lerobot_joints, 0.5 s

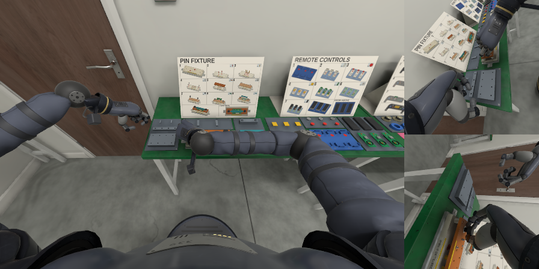R joints 63 18 -87 115 12 -76 14, 504 50 871, 66 -26 -71, 37 93 0, 16, tips 12 31 124, 25 59 125, 5 64 124, -10 43 56, -22 42 51. L joints 63 70 -61 111 94 -60 -19, 493 262 925, 0 0 -100, -58 81 -1, 11, tips 18 -28 106, 17 -66 108, 7 -43 74, -10 -40 66, -21 -39 59. Torso joints 642. Base. Head 0 52. Camera 126 1 1347, 61 0 -79, 0 -100 0
{"right_j1.pos": 62.9, "right_j2.pos": 18.4, "right_j3.pos": -86.7, "right_j4.pos": 115.1, "right_j5.pos": 12.0, "right_j6.pos": -76.5, "right_j7.pos": 14.2, "right_grip.pos": 16, "right_thumb_x.pos": 12.1, "right_thumb_y.pos": 30.7, "right_thumb_z.pos": 124.1, "right_index_x.pos": 24.6, "right_index_y.pos": 58.9, "right_index_z.pos": 124.7, "right_middle_x.pos": 5.1, "right_middle_y.pos": 63.7, "right_middle_z.pos": 124.5, "right_ring_x.pos": -10.5, "right_ring_y.pos": 43.2, "right_ring_z.pos": 55.8, "right_little_x.pos": -22.1, "right_little_y.pos": 41.9, "right_little_z.pos": 51.1, "left_j1.pos": 62.5, "left_j2.pos": 70.4, "left_j3.pos": -61.3, "left_j4.pos": 110.9, "left_j5.pos": 94.1, "left_j6.pos": -59.9, "left_j7.pos": -19.2, "left_grip.pos": 12, "left_thumb_x.pos": 17.5, "left_thumb_y.pos": -28.1, "left_thumb_z.pos": 106.1, "left_index_x.pos": 17.4, "left_index_y.pos": -65.9, "left_index_z.pos": 108.3, "left_middle_x.pos": 6.5, "left_middle_y.pos": -43.2, "left_middle_z.pos": 74.1, "left_ring_x.pos": -9.6, "left_ring_y.pos": -40.1, "left_ring_z.pos": 65.9, "left_little_x.pos": -21.2, "left_little_y.pos": -38.9, "left_little_z.pos": 59.3, "t1.pos": 642.3, "forward.pos": 0.0, "left.pos": 0.0, "turn_left.pos": 0.0, "pan.pos": 0.0, "tilt.pos": 52.0}

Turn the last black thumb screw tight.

{"right_j1.pos": 59.9, "right_j2.pos": 6.6, "right_j3.pos": -84.4, "right_j4.pos": 106.7, "right_j5.pos": 5.1, "right_j6.pos": -98.3, "right_j7.pos": 25.0, "right_grip.pos": 0, "right_thumb_x.pos": 22.1, "right_thumb_y.pos": 66.8, "right_thumb_z.pos": 107.0, "right_index_x.pos": 21.0, "right_index_y.pos": 44.2, "right_index_z.pos": 118.7, "right_middle_x.pos": 5.1, "right_middle_y.pos": 46.8, "right_middle_z.pos": 116.5, "right_ring_x.pos": -10.7, "right_ring_y.pos": 43.5, "right_ring_z.pos": 55.5, "right_little_x.pos": -21.4, "right_little_y.pos": 41.1, "right_little_z.pos": 50.8, "left_j1.pos": 62.5, "left_j2.pos": 70.4, "left_j3.pos": -61.3, "left_j4.pos": 111.0, "left_j5.pos": 94.0, "left_j6.pos": -59.9, "left_j7.pos": -19.0, "left_grip.pos": 12, "left_thumb_x.pos": 17.4, "left_thumb_y.pos": -28.0, "left_thumb_z.pos": 106.1, "left_index_x.pos": 17.3, "left_index_y.pos": -65.9, "left_index_z.pos": 108.2, "left_middle_x.pos": 6.5, "left_middle_y.pos": -43.3, "left_middle_z.pos": 74.3, "left_ring_x.pos": -9.7, "left_ring_y.pos": -40.0, "left_ring_z.pos": 65.8, "left_little_x.pos": -21.1, "left_little_y.pos": -38.8, "left_little_z.pos": 59.0, "t1.pos": 642.6, "forward.pos": 0.0, "left.pos": 0.0, "turn_left.pos": 0.0, "pan.pos": -0.1, "tilt.pos": 52.0}
